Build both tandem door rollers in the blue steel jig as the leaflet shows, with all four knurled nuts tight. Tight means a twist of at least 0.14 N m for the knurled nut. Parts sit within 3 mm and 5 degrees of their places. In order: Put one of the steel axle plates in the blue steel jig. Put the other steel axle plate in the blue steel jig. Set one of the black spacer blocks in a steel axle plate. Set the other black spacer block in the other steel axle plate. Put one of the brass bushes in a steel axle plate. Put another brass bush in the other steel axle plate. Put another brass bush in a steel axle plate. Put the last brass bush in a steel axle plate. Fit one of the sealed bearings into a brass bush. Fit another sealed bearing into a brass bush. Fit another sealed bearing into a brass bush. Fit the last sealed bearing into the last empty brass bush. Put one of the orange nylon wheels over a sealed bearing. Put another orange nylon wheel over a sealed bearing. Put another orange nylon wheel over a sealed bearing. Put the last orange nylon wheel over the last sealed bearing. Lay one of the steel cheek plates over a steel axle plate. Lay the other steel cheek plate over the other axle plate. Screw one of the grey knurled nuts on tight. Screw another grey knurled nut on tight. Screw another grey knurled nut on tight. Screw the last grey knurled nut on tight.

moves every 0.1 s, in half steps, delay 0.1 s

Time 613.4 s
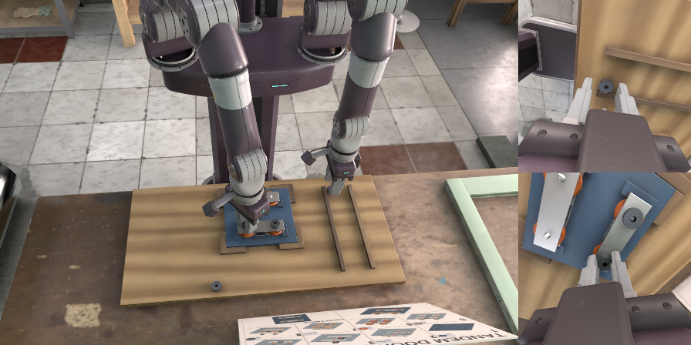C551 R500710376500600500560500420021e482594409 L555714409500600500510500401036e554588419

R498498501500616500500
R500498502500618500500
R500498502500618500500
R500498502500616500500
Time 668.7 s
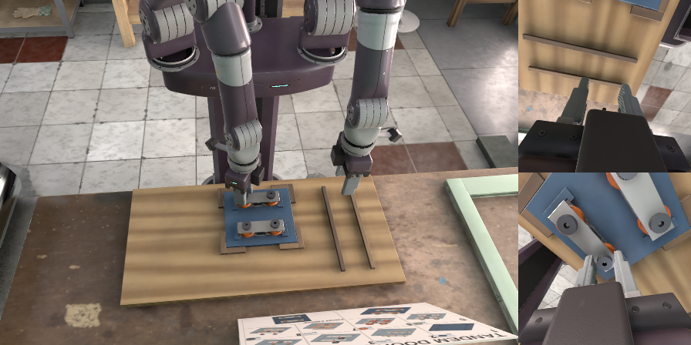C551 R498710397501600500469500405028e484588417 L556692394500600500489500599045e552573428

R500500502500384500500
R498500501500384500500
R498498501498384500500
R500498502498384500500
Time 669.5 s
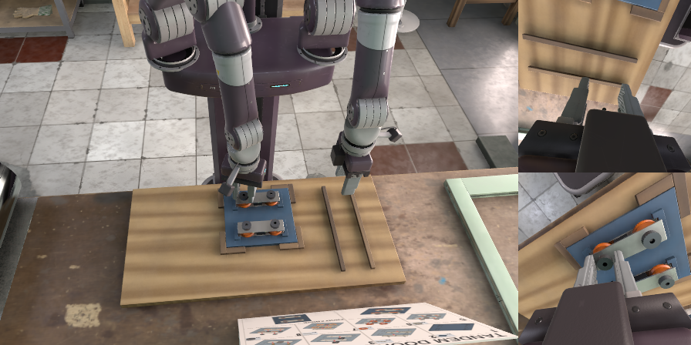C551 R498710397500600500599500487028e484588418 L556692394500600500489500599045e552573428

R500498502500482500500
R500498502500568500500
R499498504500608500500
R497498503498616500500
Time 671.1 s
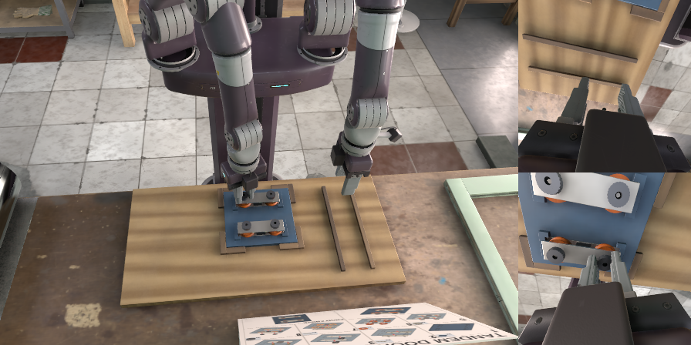C551 R498710397500600500405500467021e484588417 L556692394500600500489500599045e552573428

R500498502500616500500
R500498502500616500500
R498498501500616500500
R497498503500616500500
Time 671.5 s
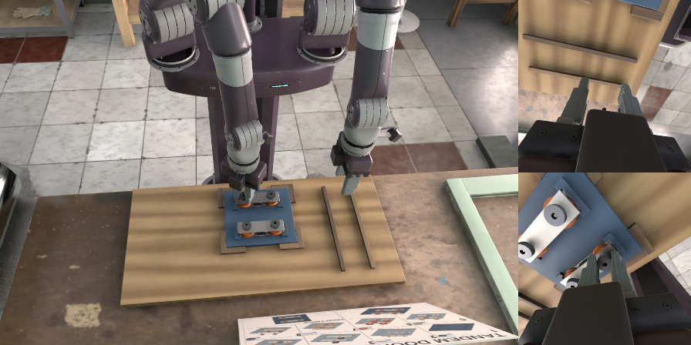C551 R498710397500600500414500552021e484588417 L556692394500600500489500599045e552573428

R499498504500616500500
R500498502500616500500
R500498502502616500500
R497498503500616500500
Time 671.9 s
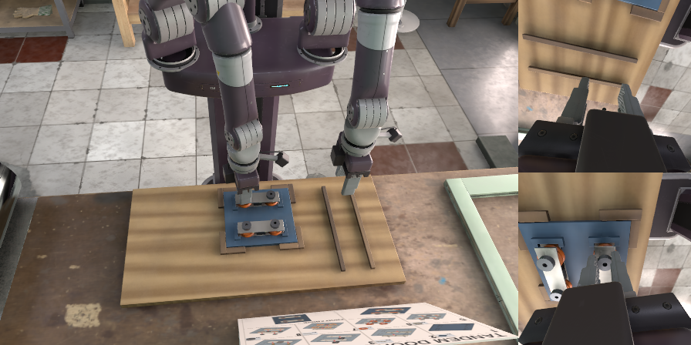C551 R498710397500600500485500599021e484588417 L556692394500600500489500599045e552573428

R497498503500616500500
R500498502500600500510
R500498502500520500507
R500498502500432500500
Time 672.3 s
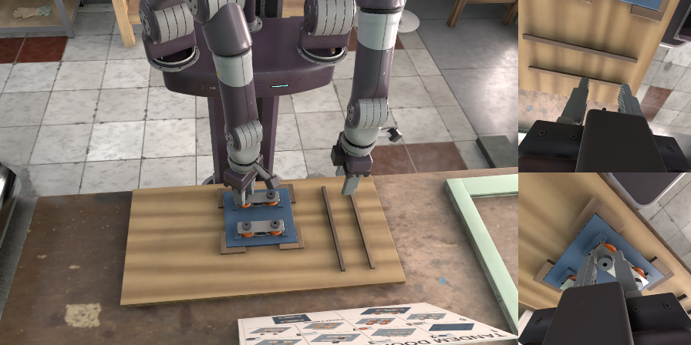C551 R498710397500600500555500583029e484588417 L556692394500600500489500599045e552573428

R498500501500392500500
R498500501500384500500 L500498502
R500498502500384500500
R500498502500384500500
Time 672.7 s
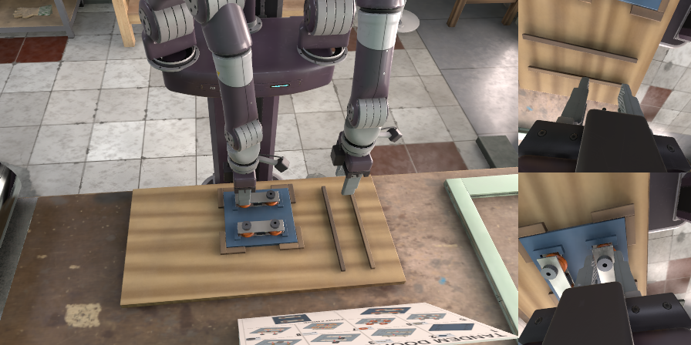C551 R498710397500600500480500598028e484588417 L556692394500600500489500599045e552573428

R500498502500384500500
R500498502500384498500
R500498502500384498500
R498498501500384500500
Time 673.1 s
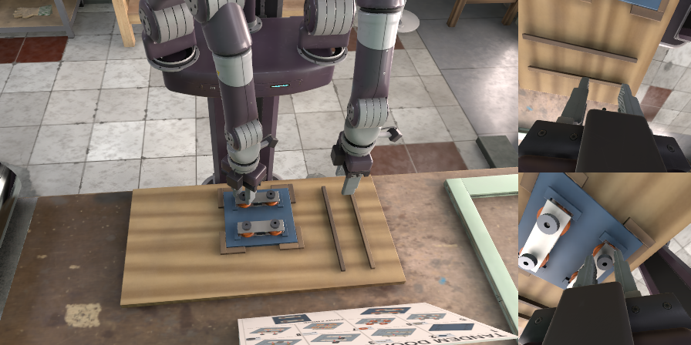C551 R498710397501600500412500548028e484588417 L556692394500600500489500599045e552573428

R498498501500384500500
R500500502500384500500
R500500502500384500500
R498498501500384500500
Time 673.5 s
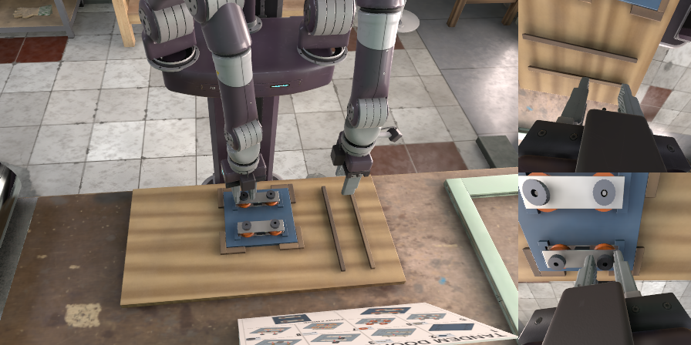C551 R498710397500600500407500463028e484588417 L556692394500600500489500599045e552573428

R498498500498384500500
R500498502498384500500
R500498502500384500500
R498498501500384500500
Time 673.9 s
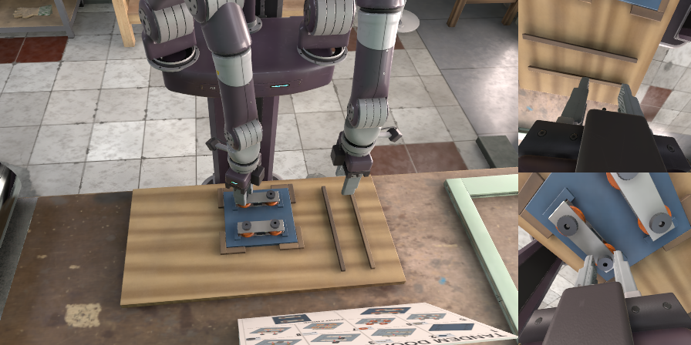C551 R498710397500600500469500405028e484588417 L556692394500600500489500599045e552573428

R498500501500384500500
R500500502500384500500
R500498502500384500500
R500498502498384500500
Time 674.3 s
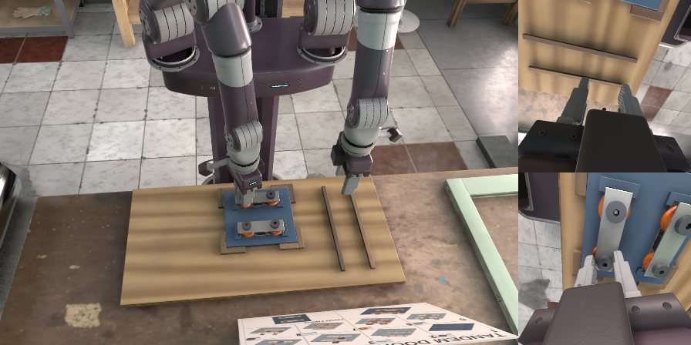C551 R498710397500600500553500415028e484588417 L556692394500600500489500599045e552573428

R498498501498384500500
R498498501500384500500
R500498502500384500500
R500500502500392500500
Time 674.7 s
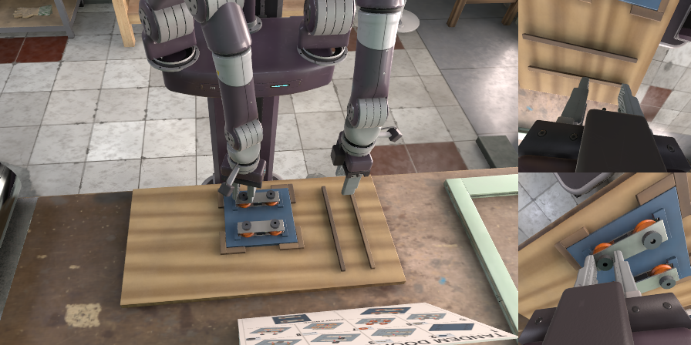C551 R498710397500600500599500487028e484588418 L556692394500600500489500599045e552573428

R500500502500434500500
R500498502500476498500
hold
R498498501
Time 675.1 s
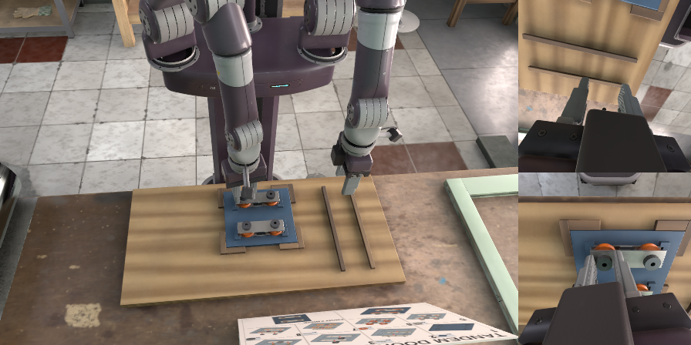C551 R498710397500600500596500528028e484588417 L556692394500600500489500599045e552573428

hold
R498498501500510500486
R500498502500550500500
R500498502500592502500
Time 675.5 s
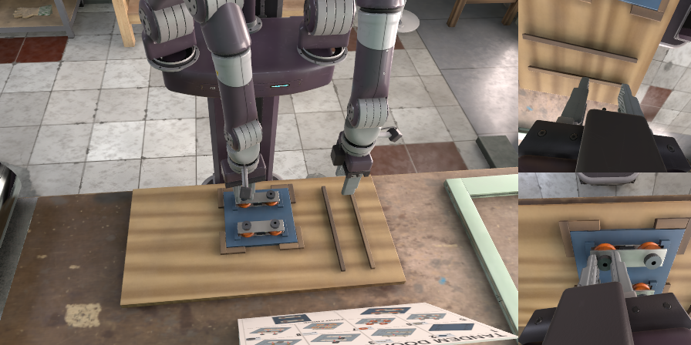C551 R498710397500600500598500520021e484588417 L556692394500600500489500599045e552573428

R500498502500612502500
R498498501500616500492
R498500501500616500500
R498498501500616500500
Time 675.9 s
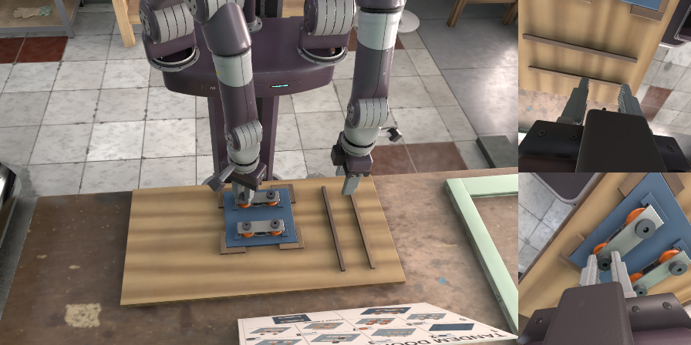C551 R498710397500600500581500441020e484588417 L556692394500600500489500599045e552573428

R498498501500616500500
R498498501500616500500
R498498501500616500500
R498498501502616500500
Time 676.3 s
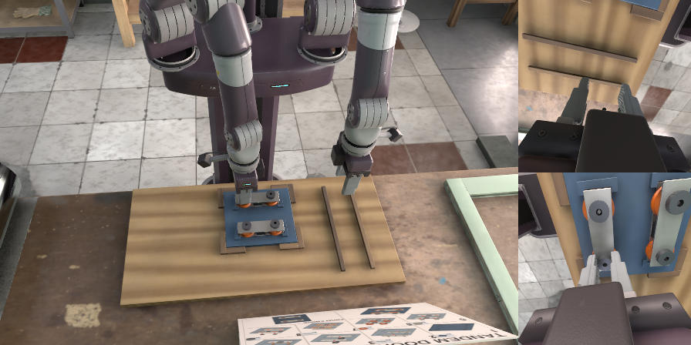C551 R498710397500600500507500400020e484588417 L556692394500600500489500599045e552573428

R498498501502616500500
R497500503500616500500
R497500503500616500500
R499500504502616500500
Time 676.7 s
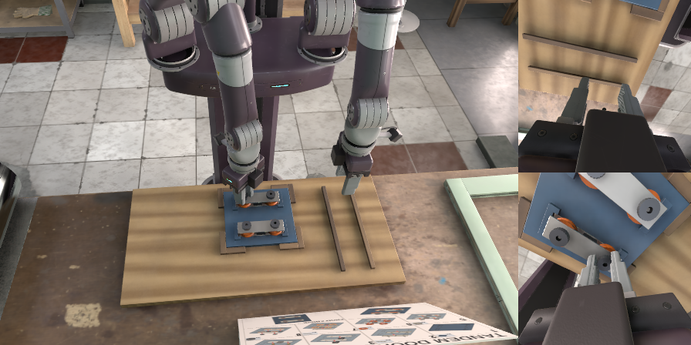C551 R498710397500600499428500431020e484588417 L556692394500600500489500599045e552573428

R499500504502616500500
R499500504500616500500
R499500504500616500500
R499500504500616500500
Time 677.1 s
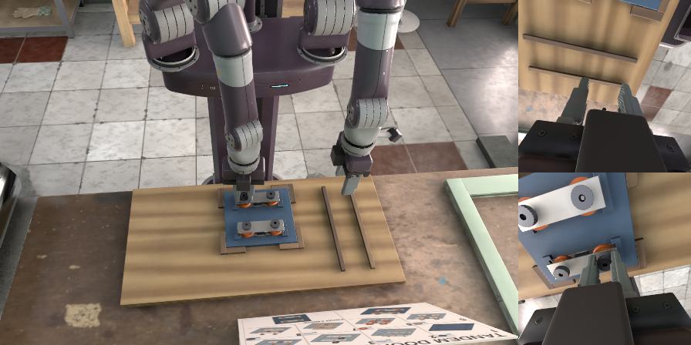C551 R498710397500600500401500511020e484588417 L556692394500600500489500599045e552573428

R499500504500616500500
R500500502500616500500
R500500502500616500500
R500500502500616500500
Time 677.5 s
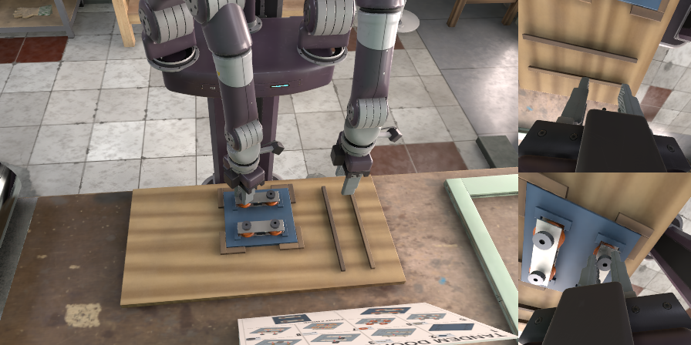C551 R498710397500600500444500583020e484588417 L556692394500600500489500599045e552573428

R500500502500616500500
R500500502500616500500
R500500502500616500500
R500500502500600500510
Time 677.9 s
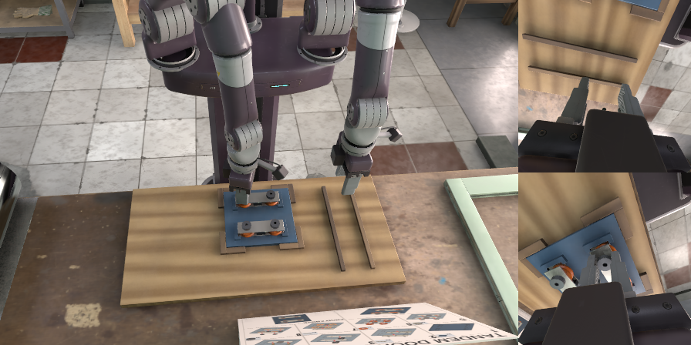C551 R498710397500600500528500596020e484588417 L556692394500600500489500599045e552573428

R500500502500520500508
R500498502500432500500
R500498502500390500500
R500498502500384500500
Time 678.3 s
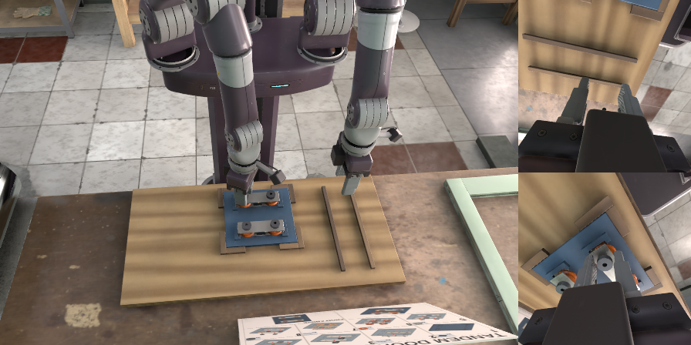C551 R498710397500600500523500597028e485588417 L556692394500600500489500599045e552573428

R498498501500384498500
R498498501500384498500
R500498502500384500500
R500498502500384500500
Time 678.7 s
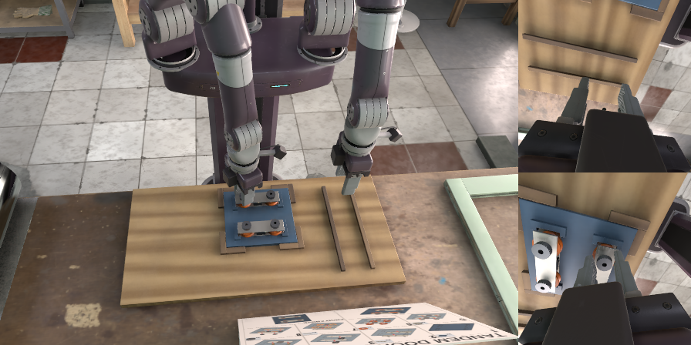C551 R498710397500600500440500580028e484588417 L556692394500600500489500599045e552573428

R500498502500384500500
R498500500500384500500
R498500500500384500500
R500498502500384498500
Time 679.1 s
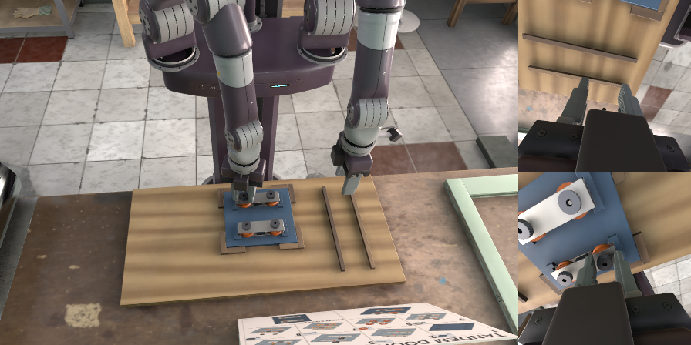C551 R498710397500600500400500505028e484588417 L556692394500600500489500599045e552573428

R500498502500384498500
R498498501500384500500
R498498501498384500500
R500498502498384500500
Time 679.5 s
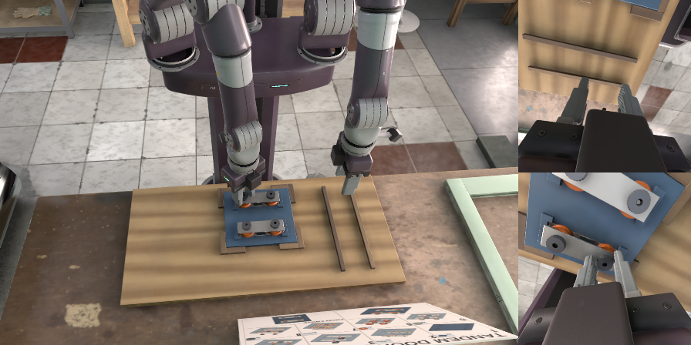C551 R498710397500600500432500427028e484588417 L556692394500600500489500599045e552573428

R500500502500384500500
R500500502500384500500
R500498502500384500500
R498498501500384500500
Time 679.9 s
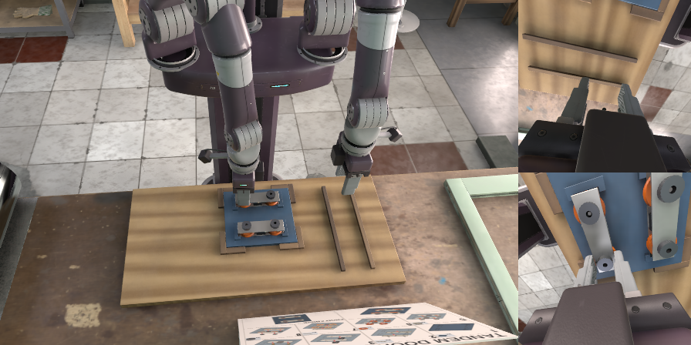C551 R498710397500600500513500401028e484588417 L556692394500600500489500599045e552573428

R498498501498384500500
R500498502498384500500
R500498502500384500500
R500500502500386500500
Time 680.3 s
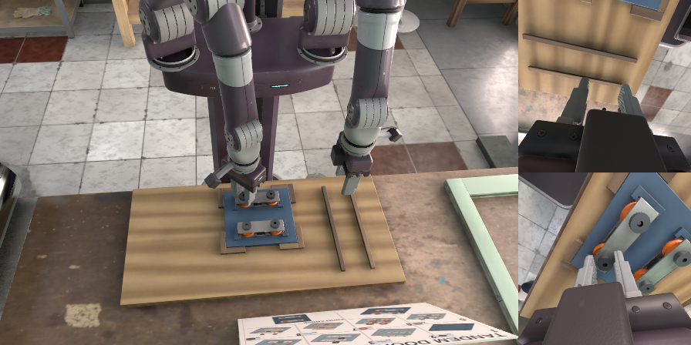C551 R498710397500600500584500446028e484588417 L556692394500600500489500599045e552573428

R498500501500386500500
R498498501500400500485
R500498502500480500500
R500498502500568500500
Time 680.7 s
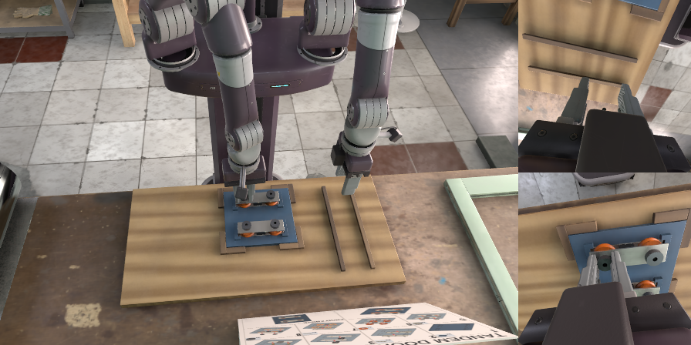C551 R498710397500600500599500516021e484588417 L556692394500600500489500599045e552573428

R498498501498610500500
R498498501498616500492
R500498502500616500500
R500498502500616500500
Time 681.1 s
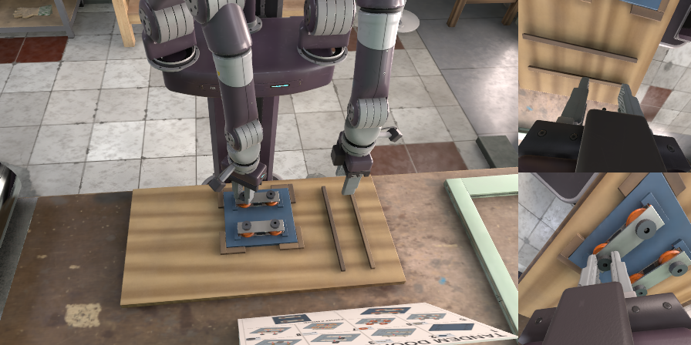C551 R498710397500600500581500442020e484588417 L556692394500600500489500599045e552573428

R498498501500616500500
R498498501500616500500
R498498501500616500500
R498498501500616500500
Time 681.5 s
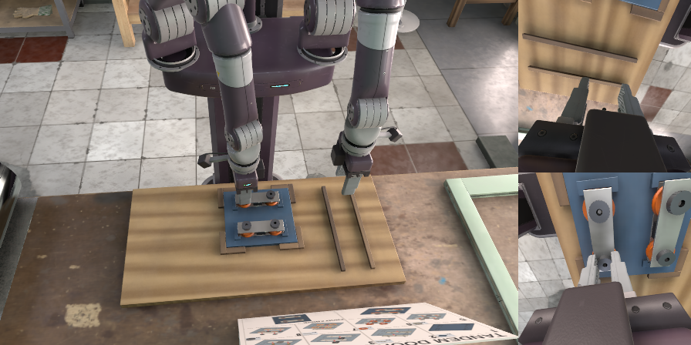C551 R498710397500600500507500400020e484588417 L556692394500600500489500599045e552573428

R500498502500616500500
R500498502500616500500
R498498501500616500500
R498498501500616500500
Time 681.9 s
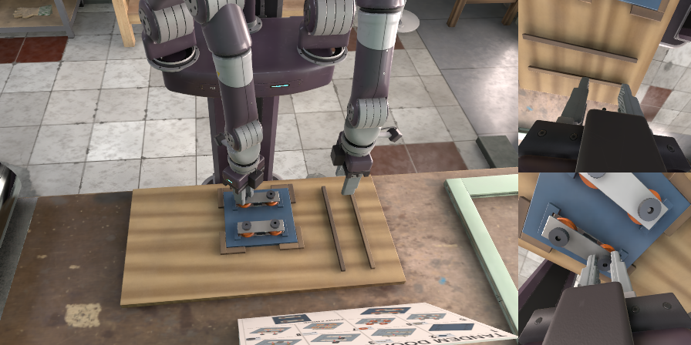C551 R498710397500600500428500430020e484588417 L556692394500600500489500599045e552573428

R500498502500616500500
R499498504500616500500
R499498504500616500500
R497498503500618500500
